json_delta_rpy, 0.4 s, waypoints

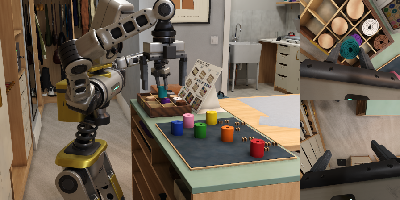R 378 -413 391, 0 0 -100, 81 59 0, 110. L 207 661 147, 9 14 -99, 84 -54 1, 49. Base. Camera 532 -1431 602, -18 95 -24, 98 19 -1

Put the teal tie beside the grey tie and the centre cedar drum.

{"right": {"position": {"x": 0.1, "y": 0.0, "z": -0.1}}, "left": {"position": {"x": -47.4, "y": 130.7, "z": -2.8}, "rotation": {"roll": 0.3, "pitch": 0.2, "yaw": 9.2}, "grip": 0.43}}
